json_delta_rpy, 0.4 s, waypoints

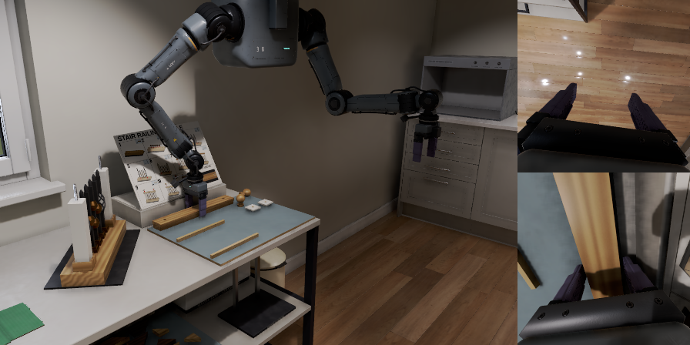R -79 -264 28, 0 0 -100, -99 -11 0, 68. L 550 331 276, 0 0 -100, 0 100 0, 94. Camera 1301 -1176 698, -71 64 -30, 67 74 0

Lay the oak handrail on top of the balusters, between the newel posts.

{"right": {"position": {"x": 0.6, "y": -0.8, "z": 0.0}, "grip": 0.45}, "left": {"position": {"x": 0.1, "y": -0.1, "z": 0.0}}}
